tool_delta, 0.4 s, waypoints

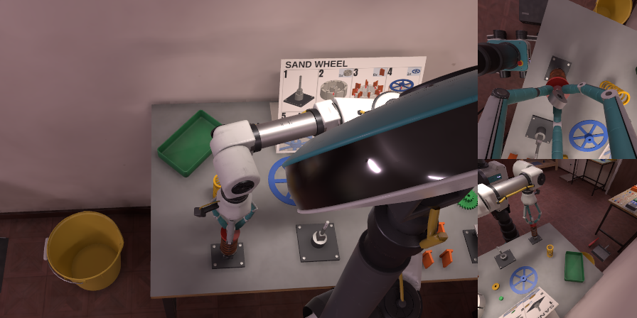R 49 1220 506, 0 100 0, 9 0 100, 16, tips 0 -14 198, 13 7 199, -12 7 199. Base. Camera 1415, 5 87 50, 100 -6 0

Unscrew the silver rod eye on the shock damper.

R500500501500500384486t500515495i480485491m521489491 B500500500
